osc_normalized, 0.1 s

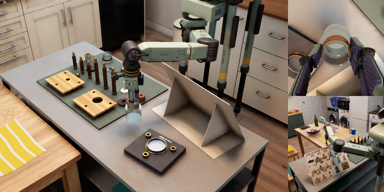R 792 153 948, 0 0 -100, -74 -67 0, 51. Base. Camera 1550 1057 1828, -55 -60 -58, -74 68 -1

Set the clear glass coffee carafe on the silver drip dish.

[0.000, 0.000, 0.000, 0.000, 0.000, 0.000, 0.31, 0.048, -0.007, 0.036]
